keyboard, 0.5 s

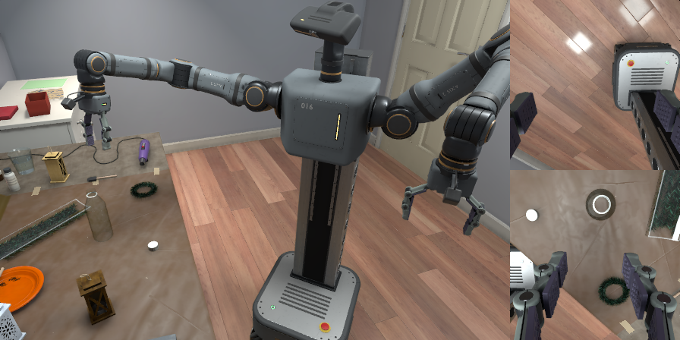R -469 478 947, -7 98 -16, -90 0 43, 55. L 385 488 583, 0 100 0, -91 0 42, 106. Camera 807, 0 52 86, 100 0 0

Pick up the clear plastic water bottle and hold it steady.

R> a21 f73 s33 i1 q1 l1
